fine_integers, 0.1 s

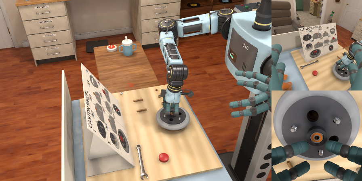R 417 -6 78, 14 -2 -99, 18 98 1, 22, tips 19 -19 109, 19 20 109, -19 19 109, -19 -18 109. L 334 346 445, 78 -56 -27, -55 -83 11, 112, tips 19 66 131, 19 -66 131, -19 -66 131, -19 66 131. Base. Camera 721 883 942, -14 -78 -62, -98 21 -4
41684,-643,7790,2757,29850,-78,2215,1857,-1884,10883,1857,1952,10901,-1857,1875,10888,-1857,-1841,10870,33380,34583,44515,21446,-5508,15598,11170,1859,6612,13103,1857,-6615,13101,-1857,-6615,13100,-1857,6615,13100,0,0,0

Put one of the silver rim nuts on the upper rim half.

41477,-602,9962,2827,30830,-21,2220,1857,-1892,10880,1857,1940,10910,-1857,1799,10841,-1857,-1770,10824,33399,34562,44517,21447,-5520,15609,11170,1859,6612,13103,1857,-6616,13100,-1857,-6616,13100,-1857,6616,13100,-13,6,1
